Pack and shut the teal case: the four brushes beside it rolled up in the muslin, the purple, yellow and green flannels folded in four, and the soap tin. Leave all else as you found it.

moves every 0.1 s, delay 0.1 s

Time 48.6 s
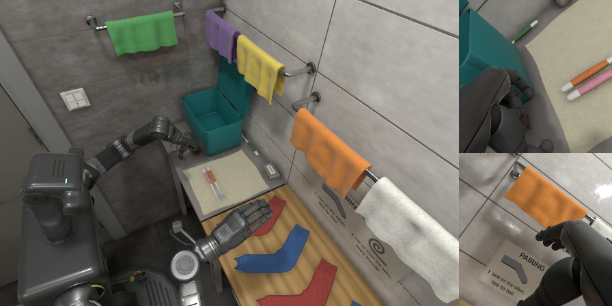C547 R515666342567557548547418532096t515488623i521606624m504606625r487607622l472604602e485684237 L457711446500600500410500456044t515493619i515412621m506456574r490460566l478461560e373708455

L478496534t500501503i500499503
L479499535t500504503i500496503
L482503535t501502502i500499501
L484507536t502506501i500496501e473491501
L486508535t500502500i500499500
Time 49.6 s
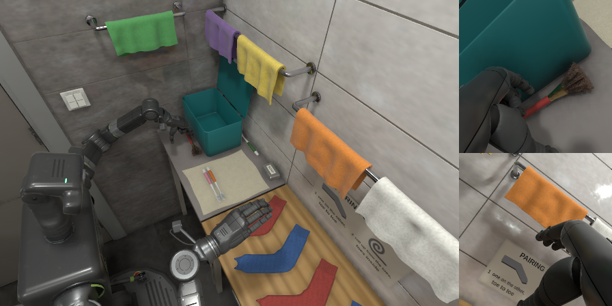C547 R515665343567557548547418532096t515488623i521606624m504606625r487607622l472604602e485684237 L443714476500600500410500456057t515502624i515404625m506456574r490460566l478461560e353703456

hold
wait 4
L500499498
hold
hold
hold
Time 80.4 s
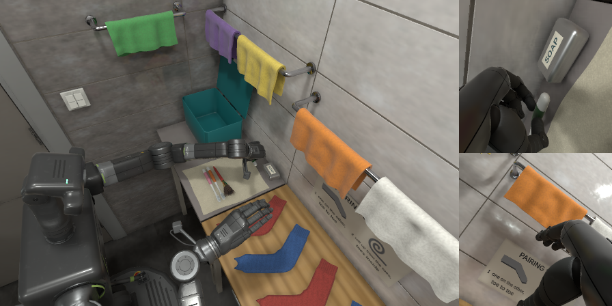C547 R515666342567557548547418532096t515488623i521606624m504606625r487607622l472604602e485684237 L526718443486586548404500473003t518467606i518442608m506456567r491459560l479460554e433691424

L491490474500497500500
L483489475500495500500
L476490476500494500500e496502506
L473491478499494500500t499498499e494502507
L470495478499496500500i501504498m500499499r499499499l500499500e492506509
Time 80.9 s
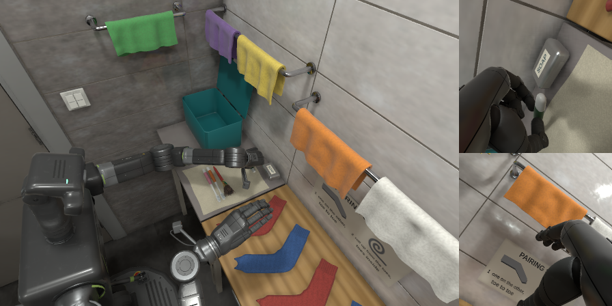C547 R515666342567557548547418532096t515488623i521606624m504606625r487607622l472604602e485684237 L519714430483586548406500467003t518467606i518442608m506456567r491459560l479460554e432692426

L466498479500497500500t499497499i501505498m500499498r499499498l500499499
L463502479500497501500t500496498m500499498l500499498
L463501480500497501500i501506497m500500498r500499498
L463501480499497501500m500500498r500499498l500499498
L463501480500497501500t500494497i501507497e492506507
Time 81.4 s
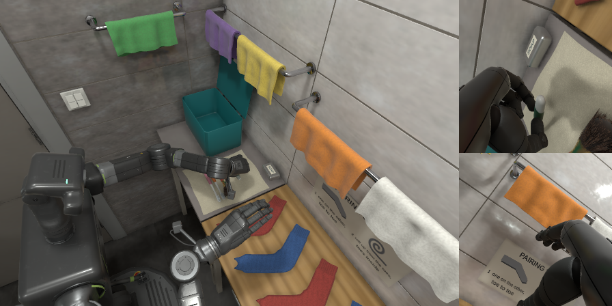C547 R515666342567557548547418532096t515488623i521606624m504606625r487607622l472604602e485684237 L503713419481586547407501462003t517467607i518442608m506455564r490458557l478459552e427698430

L464501479500497501500e492486513
L464502479500497501500e492464519
L464502481499496501500e492454518
L466504483499496501500e494459513
L474508487e496472507
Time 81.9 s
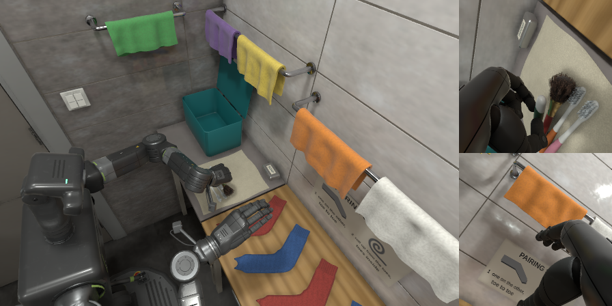C547 R515666342567557548547418532096t515488623i521606624m504606625r487607622l472604602e485684237 L485715409479586546410501457003t517467607i518442608m506455563r490457556l478458551e423683438

L483514492e497485504
L492514497e498493502
L496512499t501495497i501506497e499496501
L498507500t501497498i501504498
Li501503498m500500502r500501502l501501502
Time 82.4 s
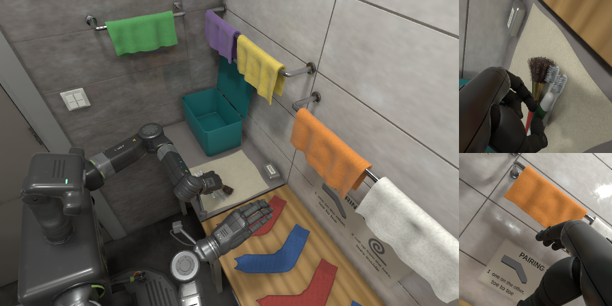C547 R515666342567557548547418532096t515488623i521606624m504606625r487607622l472604602e485684237 L479721406478586545410500456003t517467607i518443608m506455563r490457556l478458551e423679439

Lm500500503
Lr500501503l501501503
Lm500501502
hold
hold
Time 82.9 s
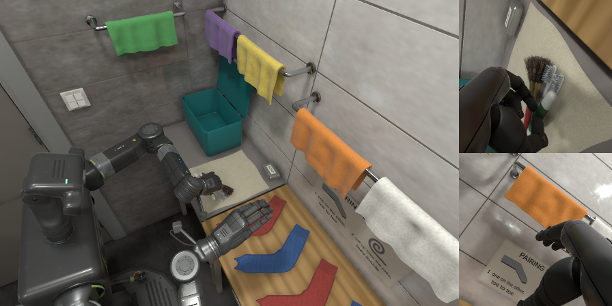C547 R515666342567557548547418532096t515488623i521606624m504606625r487607622l472604602e485684237 L479721406478587545410500456003t518467607i519442608m506456567r490458560l479459554e422679439

L499500500e501497499
L500501500e501494499
L501502500e501493499
L502503501e501493499
L502504501500499499500e502494498
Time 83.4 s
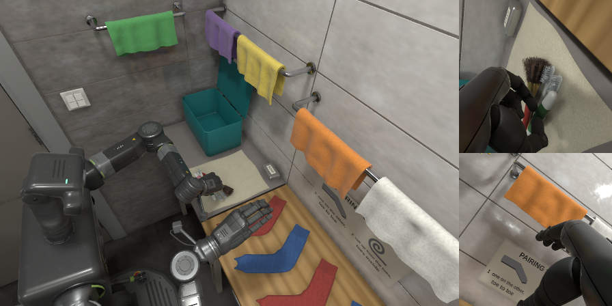C547 R515666342567557548547418532096t515488623i521606624m504606625r487607622l472604602e485684237 L480722406478586545410500456002t518467607i519442608m506456567r490458560l479459554e423676438

L502504500e502494498
L501503500e502493497
L500502500e501493498
hold
hold
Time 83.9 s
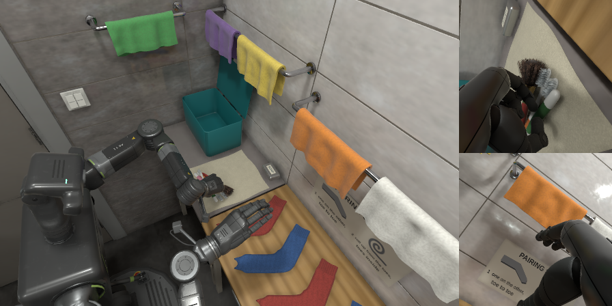C547 R515665342567557548547418532096t515488623i521606624m504606625r487607622l472604602e485684237 L481724406478587545411500455000t518465606i519444607m506456567r490458560l479459554e423673438

L499499501i500502500m500500501
Lt500499500i500502500
Lt500497501i500503501m500500507r500501506l500502505
Lt500496502i500503501
Lr500501505l500501504
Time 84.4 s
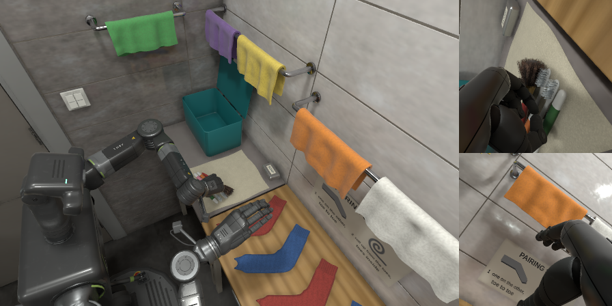C547 R515666342567557548547418532096t515488623i521606624m504606625r487607622l472604602e485684237 L481724406478587545411500455000t518462606i519448608m506457572r490460564l479461558e423673438

Lt500496500
Lt499503500i499494500
Lt500509499i499489499
Lt499514500i498486500
Li499490500
hold
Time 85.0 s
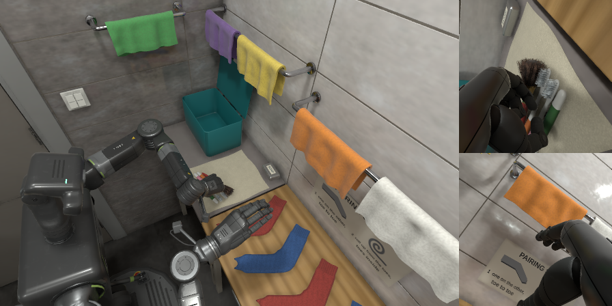C547 R515666342567557548547418532096t515488623i521606624m504606625r487607622l472604602e485684237 L481724406478587545411500455010t517471606i518436608m506457574r490460566l478461559e423673438

hold
hold
hold
L499495500
L499491500i499499500e500489499
L498486500e499479498
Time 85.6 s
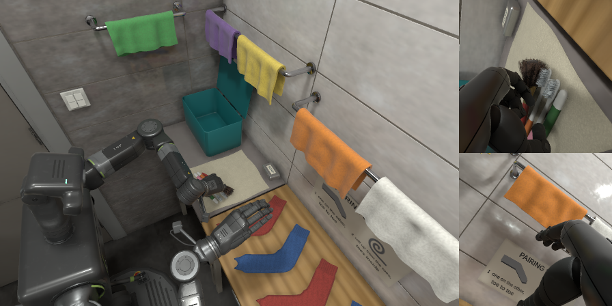C547 R515666342567557548547418532096t515488623i521606624m504606625r487607622l472604602e485684237 L481723406478587545411500455015t517474607i517432608m506457574r490460566l478461559e423672438

L497483500t500501500i500498500e498474498
L495482502499500499500e493475502
L491483506497500499500t500502500i500498500e487478507
L485484512492500497500e474483518
L478486518488500494500t500503500i500498500
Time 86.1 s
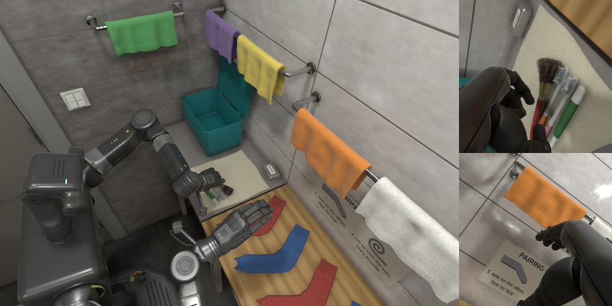C547 R515666342567557548547418532096t515488623i521606624m504606625r487607622l472604602e485684237 L478715408480589541410500455018t517476607i517430608m506457574r490460566l478461559e418660440

L474486522486500493500
L472487523486500493500t500502500i500498500
L472487522486500493500t499502500i499498500
L472488522486500493500t499502500i499498500
L473488522486500493500t499503500i499497500
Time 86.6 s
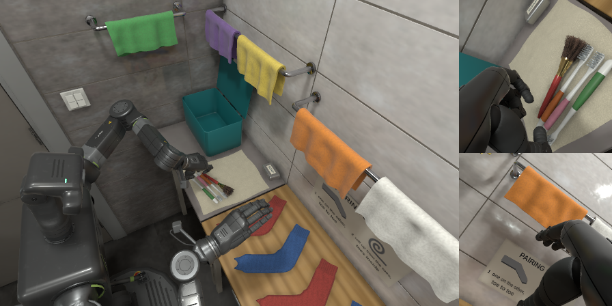C547 R515666342567557548547418532096t515488623i521606624m504606625r487607622l472604602e485684237 L465709418492598518410500456023t516479607i516427608m506457574r490460566l478461559e391663456

L474488522486500493500t500502500
L478490518488500495500t500502500
L483493513492500496500
L491496507496500498500
hold
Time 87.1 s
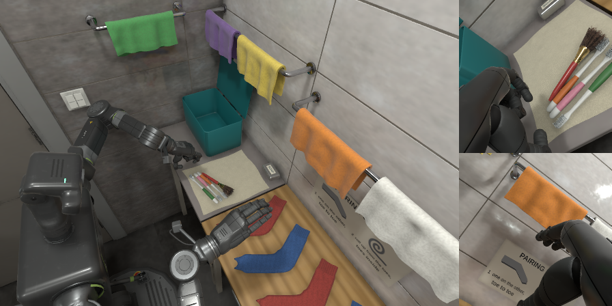C547 R515665342567557548547418532096t515488623i521606624m504606625r487607622l472604602e485684237 L456706426500600501410501456026t516482607i516425608m506457574r490460566l478461559e369668460

hold
L499499499500500500500
hold
Lt500501501i500498502
Lt501505508i498493510
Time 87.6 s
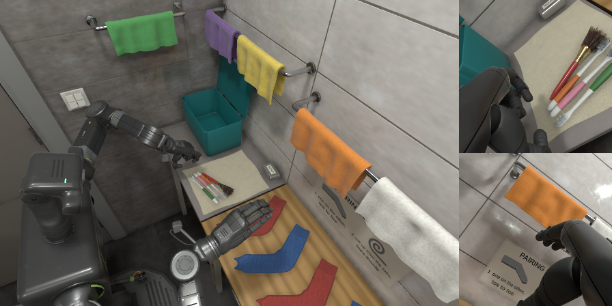C547 R515666342567557548547418532096t515488623i521606624m504606625r487607622l472604602e485684237 L456705426500600500410500456027t516482607i516424609m506457574r490460566l478461559e369668461

Lt503515515i498482515
Lt499524515i499477513
Lt499524508i501483506
Lt500514501i502492500
Lt499506499i501496499
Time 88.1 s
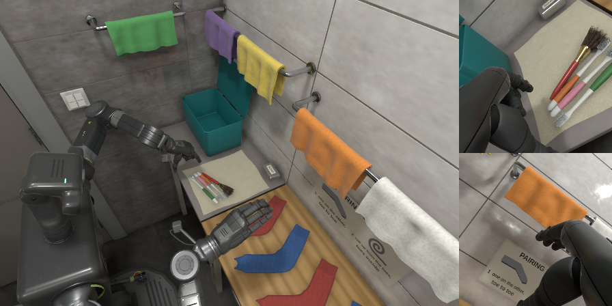C547 R515666342567557548547418532096t515488623i521606624m504606625r487607622l472604602e485684237 L456705426500600500410500456068t517510624i515398625m506457574r490460566l478461559e369668461

hold
hold
hold
L503503501502500498500
L507508502505500496500
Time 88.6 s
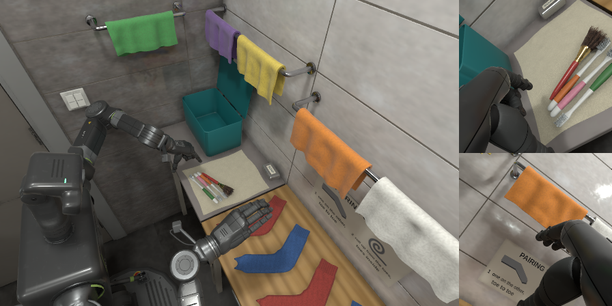C547 R515665342567557548547418532096t515488623i521606624m504606625r487607622l472604602e485684237 L456706426501600501410501456071t516512623i515395624m506457574r490460566l478461559e369668461

L512514503509501494500
L516518504512501492500e511505500
L517520504513501491500e512506500
L515519503512501492500
L509516502508501495500
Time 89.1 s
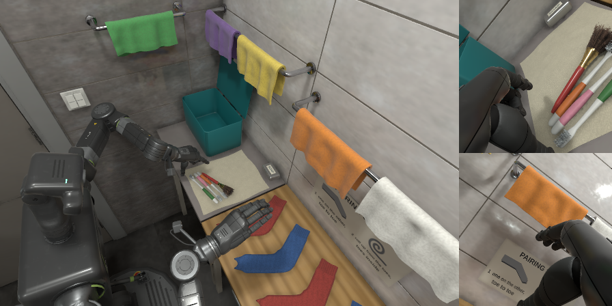C547 R515666342567557548547418532096t515488623i521606624m504606625r487607622l472604602e485684237 L465715429513597520411521459071t516512623i515395624m506457574r490460566l478461559e375672460

L503513501
L501511501501500499500
L501509501
L504505502
L507501503
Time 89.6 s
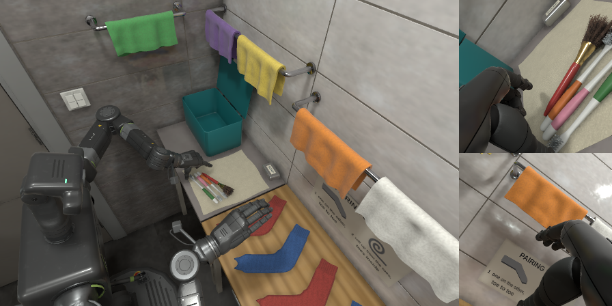C547 R515666342567557548547418532096t515488623i521606624m504606625r487607622l472604602e485684237 L466721430515596523411524460071t516512623i515395624m506457574r490460566l478461559e376674460

L509499504
L509499504
L509499504
L509499504
L509499504
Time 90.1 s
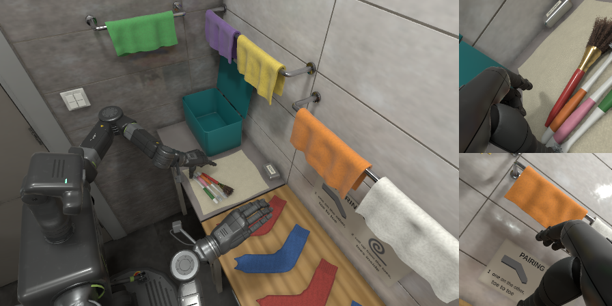C547 R515666342567557548547418532096t515488623i521606624m504606625r487607622l472604602e485684237 L472721432515596523411524460071t516512623i515395624m506457574r490460566l478461559e379675460

L509499504
L509499504
L509499504
L509498504
L509498504e507496498
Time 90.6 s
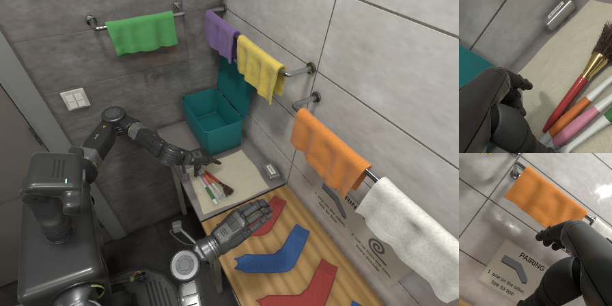C547 R515666342567557548547418532096t515488623i521606624m504606625r487607622l472604602e485684237 L477721434515596522411523460071t515512623i515395624m506457574r490460566l478461559e382675460

L507499503
L505499502
L502499501
hold
hold
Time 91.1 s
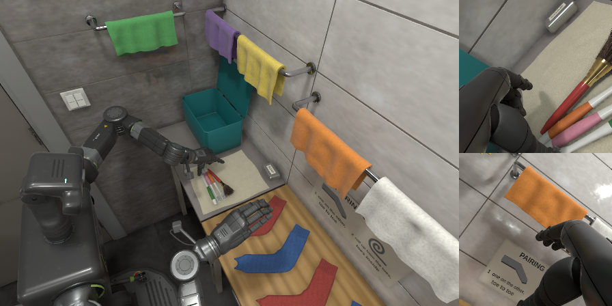C547 R515666342567557548547418532096t515488623i521606624m504606625r487607622l472604602e485684237 L479721435515596522411524460071t515512623i515395624m506457574r490460566l478461559e384674459

hold
Ri499500500m500493500r500499500 L499499500
Ri497500500m500467494r500480501l501492504
Ri495500500m501445473r501448487l503463506
Ri495500500m502450457r502438457l507439486
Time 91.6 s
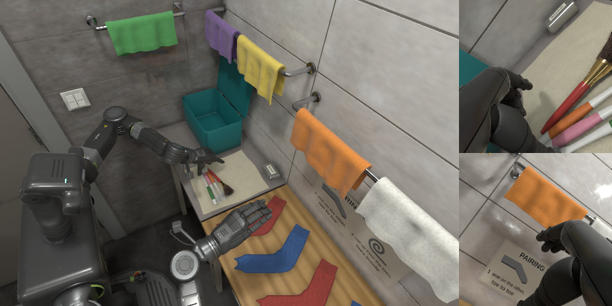C547 R515666342567557548547418532085t515488623i518605624m504571617r488581621l473591608e485684237 L479721435516596523411524460071t515512623i515395624m506457574r490460566l478461559e384674459

Rm502473461r502459447l506447460
Rl504474456
Rm500498493r501499488l500497474
Rm500499495r500500498l500500492
Rr500500498l501500498
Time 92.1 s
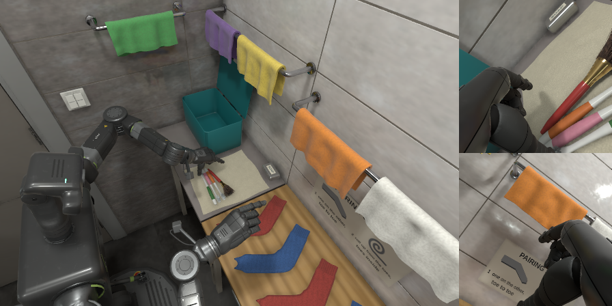C547 R515666342567557548547418532072t515488623i515605624m506544577r490540570l478539564e485684237 L479721435516596523411524460071t515512623i515395624m506457574r490460566l478461559e384674459

Rr500500496l501500496
Rr500500498l500501497
Rr500500498l500500498
R498500501500500501500t500501500i500499500l500500499 L499498499t500499500i500501500
R494505505499500503500 L498496499t500494502i500506502m500500499r500500499l500500499
R490511511498501507500t500503501i500497501 L497493499500500501500t500498501i500502501m500500501r500499500l501500500
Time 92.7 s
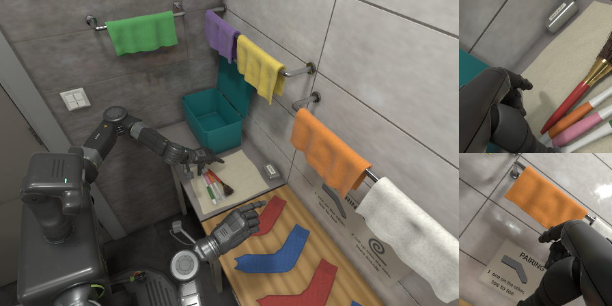C547 R515666343566557548548418532070t515489623i515605624m506543575r490540566l479539560e486684238 L479721435515596523411524460070t516511623i515396624m506457574r490460566l478461559e383674459

R485518518497501510500 L495490499499499503500t500498501r500500501
R482523522496502513500t500505501i500495501 L493487498499499503500t500498500i500501500m500500501r500500501l500500501
R480526524495502514500 L493486498500499503500t500494501i500505501m500500499r500500499l500500499
R480525523495501515500t500504500i500495500 L492488498500500503500t500498500i500502500m500500499r500500499l500500501
R481524523495501514500t500504501i500495501m500500499 L491490497499500504500t499497500i499500499l501500500
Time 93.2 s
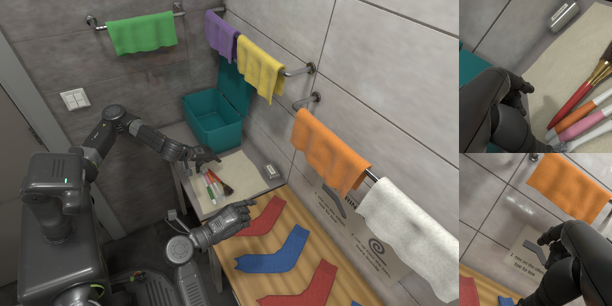C547 R507677353554572543564432535062t515494624i515599625m506543575r490540566l479539560e493686255 L476716435511597522411520459059t516505625i515405627m506457574r490460566l479461559e383671459

R482521521496501513500t500501500i500498500 L490493497499499504500t499497500r500500501l500500501
R483519520497500513500t500503500i500498500 L489496497500499503500t500496500m500500501
R483517518498499513500t500510501i500489501m500500499r500500499l500500499 L488498497500499503500t500496499i500500498
R484516518498499512500t500501500i500497500m500500501r500500501l501500500 L487499496499500503500i500502498
R484516518498499512500t500503500i500496500m500500501r500500501 L488499496499500503500t500496500i501492498
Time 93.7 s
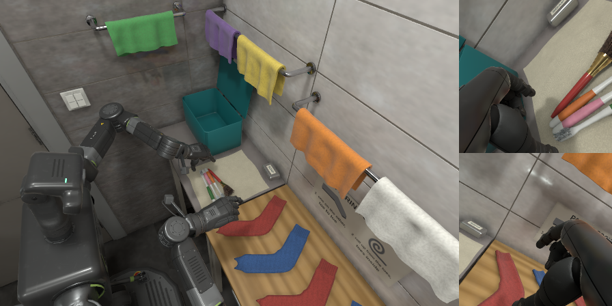C547 R497689363536585538577450539050t515502625i515589626m506543574r490540565l479539559e496688270 L471714434505598521410514458053t515500624i515407627m506457575r490460566l478461560e381670459

R483517518498499512500t500500499 L488500496500499503500t500495501i500498500
R484517518498499512500t500505500i500496500 L487500496500499503500t500490501i500506501m500500498r500500498l500500498
R484517518498499512500t500502500i500496500m500500499 L487499496499500503500t500497500i500503500m500500499r500500499l501500500
R484516518498499512500t500512500i501486499m500500497r500500498l500500498 L487499497499500504500t500498499i500504499
R484516518498499512500t500501500i500498500m500501500r500501500l499500500 L488500496500499504500t500498500i500507499m500500501r500500501l500500501e498495500
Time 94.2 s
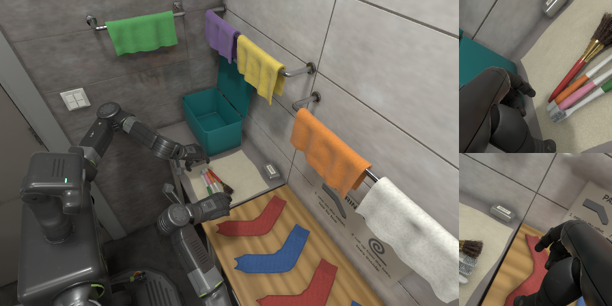C547 R489698373516592535586469541045t515504625i515585626m506543574r490540566l479539560e496691282 L465714432500598520410509457045t515492625i515408626m506457573r490460565l479461559e378670460

R484517518498499512500t500504500i500497500m500500501 L488500496500499503500t500496500i500509500
R484517518498499512500t500502499i499501500r500500501l500500501 L488499496499499503500t500496500i500504500
R485516517498499511500t500506500i500495500 L488499496499500503500t500497500i500504500
R485517517499499512500t500504500i500493500 L488499496500500503500t500497500i500504500
R486517516499499511500t500513499i501484498m500500497r500500497l501500498 L488501496500499503500t500497500i500507500
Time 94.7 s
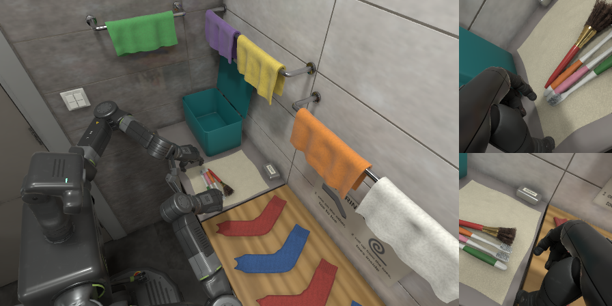C547 R480707382496595532589489544033t515512625i515578625m506543574r490540566l478539560e494696292 L458715431494598519410503456036t515488624i515417626m506457574r490460566l478461560e376668460

R488518514499500509500t500502500i500498500m501500500r500500499l501500500 L491503496500499503500t500497500i500505500
R491519510499500506500t500504500i500499500m500500501r500500501 L494506497t500494500i500505500
R494520505i500501501r500500501l500500501e495515503 L496510498t500496500i500506500
R497519502t500509499i500491499m500500499r500500499l500500499e495515500 L498512499t500496500i500506500
R498514501t500503500i500498500m500501500r499500500l500500501 L499511499t500496500i500505500
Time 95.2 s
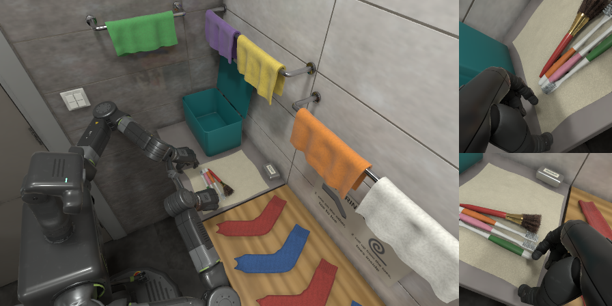C547 R475717388485594530590500544023t515519625i516571625m506543574r490540566l479539559e491703296 L455718430491598519410500455026t515482624i515426626m506457574r490460566l478461560e375670460

R499510500t500507499i500495499r500500501l500500501 L500507498t500496500
Rt499500500i499503500m500500501r500500501l500500501 L500503498t500500499
R500501499 Lt500496499i500506499m500500499r500500499l501500499
Lt500498500i500501500m499500500r499500500
Rt500499500 Lt500496500i500504499m500500499r500500499
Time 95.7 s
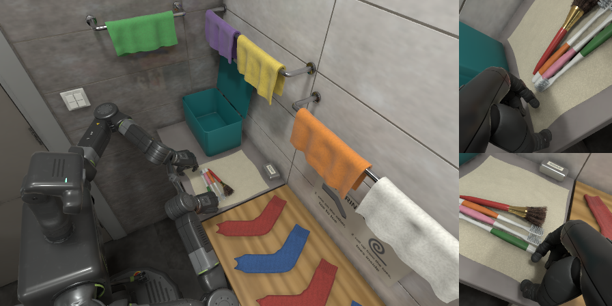C547 R475721389485594531590500544017t515524624i515569625m506544575r490540566l479539560e491705295 L455721430491598519410500455018t515478624i515432625m506457574r490460566l479461560e376671460

Lt500500501i500498500m500500501r500500501
hold
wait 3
L500498498
hold
hold
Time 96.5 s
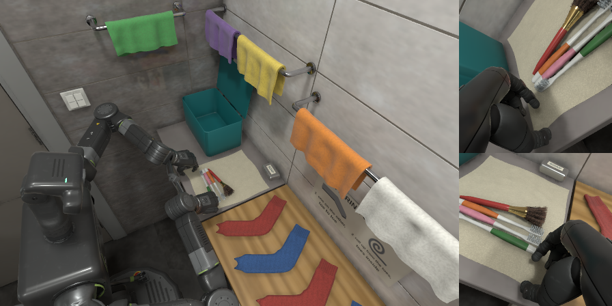C547 R475721389485594531590500544018t515523624i515569625m506544575r490540566l479539560e491705295 L455721430491598519410500455018t515477625i515431625m506457575r490460566l479461559e376671460

hold
R500502498 L501502500
R501505497 L503506501
R502507497 L503508501
R502506497 L503506501500500501500
R501504497 L502503500
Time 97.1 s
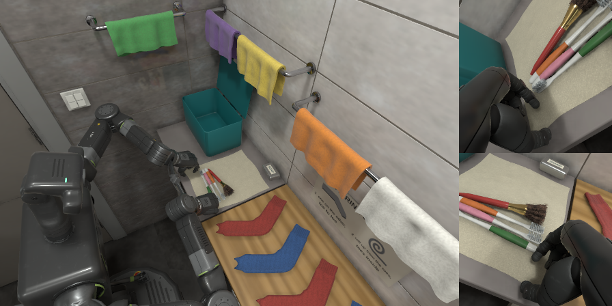C547 R476723388485594531590500544018t515523624i515569625m506544575r490540566l479539560e491706294 L456723430491598519410500455018t515477625i515431625m506457575r490460566l479461559e377672460

hold
hold
hold
L499500499
hold
R499500500 L499500499
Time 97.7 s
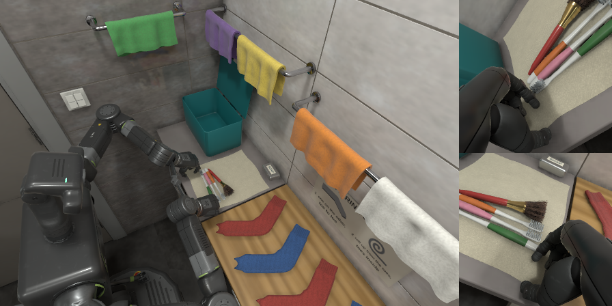C547 R476724388485594531590500544018t515523624i515569625m506544575r490540566l479539560e491706293 L456725431490598519410499455018t515477625i515431625m506457575r490460566l479461559e377672460

L500500499
hold
R500500499 L499501499
L499501499i500499500
R500500499 Lt500499499
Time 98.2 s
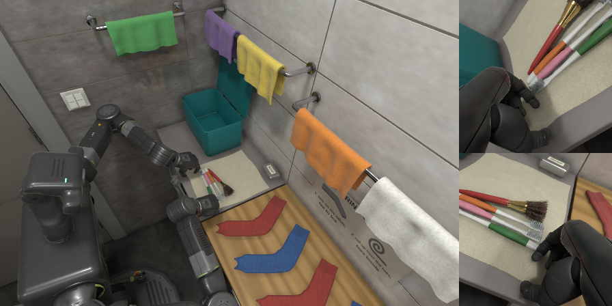C547 R476725388485594531590500544018t515523624i515569625m506544575r490540566l479539560e491706293 L456725431490598519410500455018t515477625i515430625m506457575r490460566l479461559e377672460

hold
Li499499500
hold
Rt500502500i500499500 Lt500499500i500501500
Rt500504500i500497500 L499500499500500500500t500497501i500503501
hold
Rt500504500i500497500 Lt500496500i500505500
Rt500504500i500497500 Lt500494500i501507500
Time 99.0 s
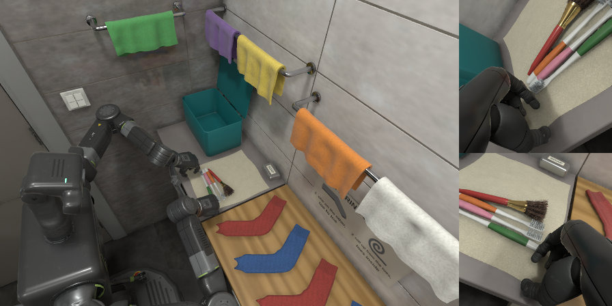C547 R476725388485594531590500544013t515527624i515567625m506543574r490540566l479539560e491706293 L457725430491598519410500456014t515474625i515432626m506457575r490460566l479461559e377672460

Ri500497500 Lt500494500i501508500
Rt500504500i500496500 L499500499i501508500
Rt500503500i500496500 Lt500495500i501510499
Rt499504500i500496500 Lt500495500i501510499
Rt500504500i501496500 Lt500495500i501509499
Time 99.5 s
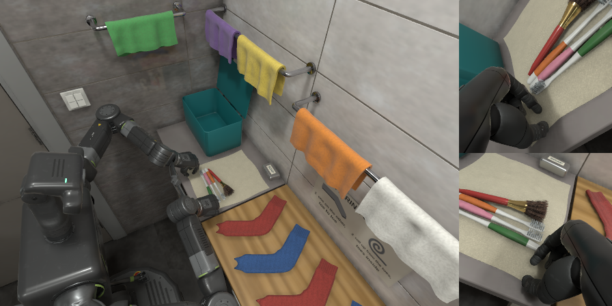C547 R476725388485594531590500544006t515532624i515561625m506543574r490540566l479539560e491706294 L457725431491598519410500456001t515465625i516442626m506457575r490460566l479461559e377672460

Rt500504500i501496500 Lt500495500i501508499
Rt500504500i500496500 Lt500495500i501507499
Rt500504500i500496500 Lt500494499i501506498
Rt499504500i500496500 Lt500493500i501505499
Rt500504500i501496500 Lt500493500
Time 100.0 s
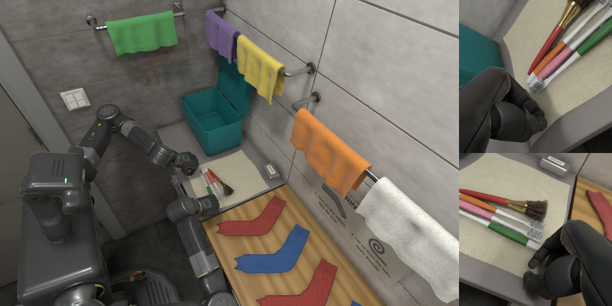C547 R476725388485594531590500544000t515538624i516555625m506543574r490540566l479539560e491706293 L456725430491598519410500456000t515460625i517449625m506457575r490460566l479461559e377672460

Rt500504500i501496500 Lt500493499
R500500499t500505500i501496500 Lt500497499i500501500
Rt500505500i500496499 Lt501483494i502515494m500500497r500500497l500499498
Rt500506500i501494499 Lt503476491i504522491l500500497
Rt500507499 L500499499t503475490i504523489m500500497r500500497l501500497
